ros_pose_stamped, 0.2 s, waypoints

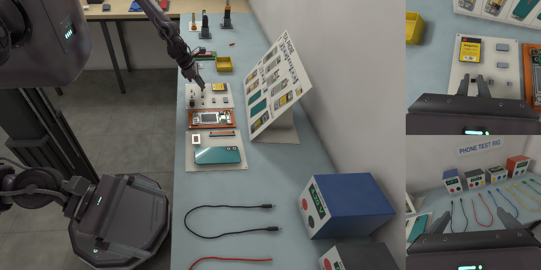R 322 -384 222, 88 -15 -46, -20 -98 -7, 110. L 459 349 35, 51 1 -86, 1 -100 -1, 19. Base. Camera 412 -585 681, 4 69 -73, 100 -5 0
right_pose: {position: {x: 0.3215, y: -0.3838, z: 0.2223}, orientation: {x: 0.847, y: -0.105, z: 0.521, w: 0.021}}
right_gripper: {position: 0.1100}
left_pose: {position: {x: 0.4594, y: 0.3487, z: 0.0347}, orientation: {x: -0.965, y: -0.003, z: -0.262, w: 0.004}}
left_gripper: {position: 0.0190}
base: {forward: 0.0000, left: 0.0000, turn_left: 0.000}

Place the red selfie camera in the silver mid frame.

right_pose: {position: {x: 0.3215, y: -0.3836, z: 0.2223}, orientation: {x: 0.846, y: -0.105, z: 0.522, w: 0.021}}
left_pose: {position: {x: 0.4596, y: 0.3488, z: 0.0280}, orientation: {x: -0.965, y: -0.003, z: -0.261, w: 0.004}}
